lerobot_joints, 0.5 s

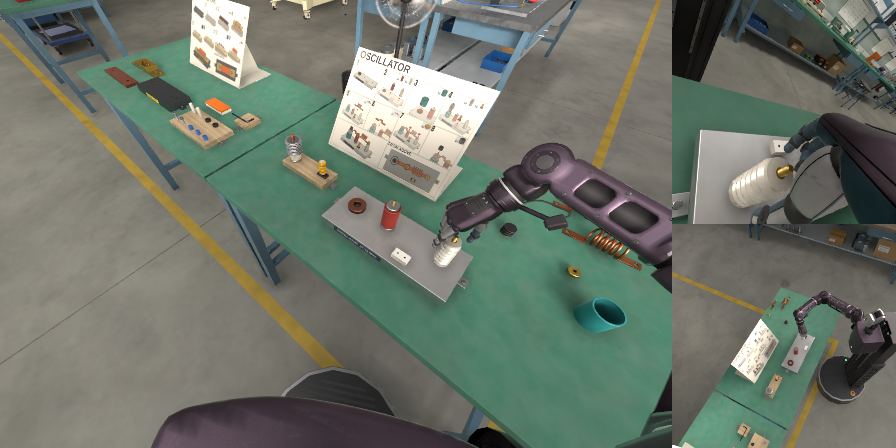R joints 73 54 -79 92 116 -78 -77, 447 -177 952, 0 0 -100, -34 94 0, 43, tips 13 2 104, 12 77 105, 5 37 62, -8 34 55, -18 33 50. Torso joints 686. Base. Head 11 54. Camera 123 11 1398, 58 11 -81, 19 -98 0
{"j1.pos": 73.5, "j2.pos": 54.2, "j3.pos": -78.9, "j4.pos": 92.2, "j5.pos": 116.2, "j6.pos": -78.3, "j7.pos": -77.1, "grip.pos": 53, "thumb_x.pos": 12.9, "thumb_y.pos": 1.6, "thumb_z.pos": 104.1, "index_x.pos": 12.1, "index_y.pos": 77.4, "index_z.pos": 105.1, "middle_x.pos": 5.2, "middle_y.pos": 36.8, "middle_z.pos": 62.0, "ring_x.pos": -8.4, "ring_y.pos": 34.0, "ring_z.pos": 55.3, "little_x.pos": -17.7, "little_y.pos": 32.8, "little_z.pos": 49.7, "t1.pos": 686.4, "forward.pos": 0.0, "left.pos": 0.0, "turn_left.pos": 0.0, "pan.pos": 10.9, "tilt.pos": 53.7}

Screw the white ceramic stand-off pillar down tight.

{"j1.pos": 77.5, "j2.pos": 55.4, "j3.pos": -85.5, "j4.pos": 93.2, "j5.pos": 118.6, "j6.pos": -73.8, "j7.pos": -77.1, "grip.pos": 35, "thumb_x.pos": 13.0, "thumb_y.pos": 10.5, "thumb_z.pos": 104.1, "index_x.pos": 12.7, "index_y.pos": 65.4, "index_z.pos": 105.1, "middle_x.pos": 5.2, "middle_y.pos": 36.8, "middle_z.pos": 62.1, "ring_x.pos": -8.5, "ring_y.pos": 34.0, "ring_z.pos": 54.7, "little_x.pos": -17.3, "little_y.pos": 32.8, "little_z.pos": 49.7, "t1.pos": 687.0, "forward.pos": -0.1, "left.pos": 0.1, "turn_left.pos": 0.0, "pan.pos": 10.9, "tilt.pos": 53.7}
